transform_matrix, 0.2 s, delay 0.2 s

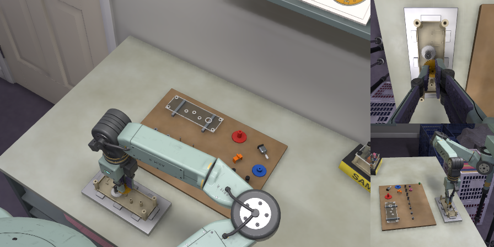R 503 243 83, 1 1 -100, 99 14 1, 10. Base. Camera 148 -277 1148, 46 40 -80, 66 -75 1
matrix: -0.139 0.990 0.008 0.503 0.990 0.139 0.007 0.243 0.006 0.009 -1.000 0.083; gripper: 0.010
base: 0.000 0.000 0.000

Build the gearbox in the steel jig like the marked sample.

matrix: -0.139 0.990 0.008 0.503 0.990 0.139 0.006 0.243 0.005 0.008 -1.000 0.077; gripper: 0.000
